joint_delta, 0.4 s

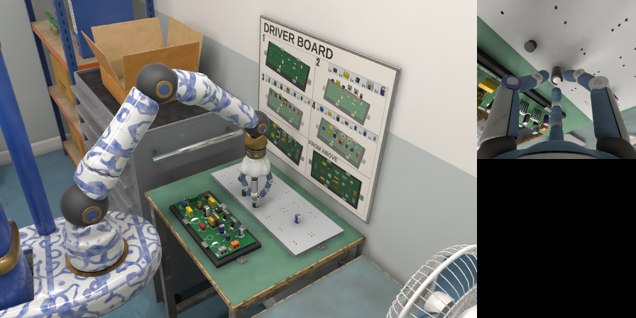R joints -12 35 -5 95 3 50 65, 549 72 44, 0 -1 -100, 51 -86 1, 29, tips 0 -22 146, 19 11 147, -20 11 147. Torso joints 468. Base. Camera 92 -901 879, 32 77 -55, 92 -38 -1

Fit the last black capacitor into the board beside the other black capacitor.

R500509500504501487500491t500504500i497498500m505497500 B500500500
